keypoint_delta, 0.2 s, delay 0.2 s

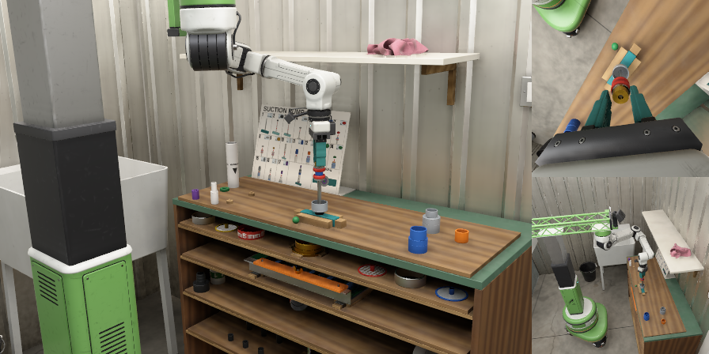R 148 401 1667, 0 100 0, -7 0 100, 35. Base. Camera 607, -1 26 97, 100 3 0

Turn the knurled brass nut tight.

R499500500531501511470501487 B500500500
